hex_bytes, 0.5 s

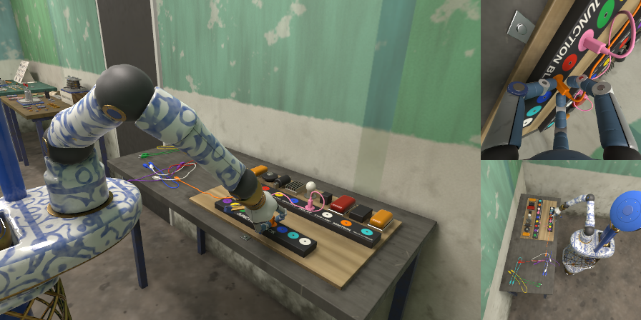R 95 502 789, 35 75 56, 45 -66 59, 21, tips 0 -16 144, 17 9 147, -17 10 147. Base. Camera 558, 0 37 93, 100 -1 0

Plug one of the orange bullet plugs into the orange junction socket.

80A8C964F800800800BE18007C0813800800800800800800800800800
